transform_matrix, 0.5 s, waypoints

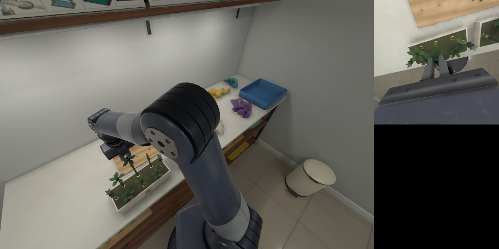R 354 370 243, 0 -1 -100, 57 -82 1, 14. Base. Camera 20 146 774, 69 -8 -72, -11 -99 0
matrix: 0.819 0.574 0.001 0.354 0.574 -0.819 -0.006 0.370 -0.002 0.005 -1.000 0.243; gripper: 0.014
base: 0.000 0.000 0.000

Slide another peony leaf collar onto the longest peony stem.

matrix: 0.819 0.574 0.002 0.353 0.574 -0.819 -0.004 0.370 -0.001 0.005 -1.000 0.226; gripper: 0.000
